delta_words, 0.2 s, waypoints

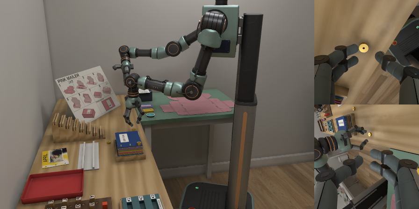R -180 452 1707, 12 63 -77, -9 78 62, 10, tips 0 -14 146, 12 13 146, -12 13 146. L -128 619 1482, 0 100 0, 84 0 54, 27, tips 0 23 145, 12 -22 147, -12 -22 147. Base. Camera 668, 0 33 94, 100 1 0

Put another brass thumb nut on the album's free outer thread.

R left 1 tipaway 0 close 1t500500500i500499499m500500500 L left 5 down 20 tipaway 0t500500500i500500500m500500500 B500500500
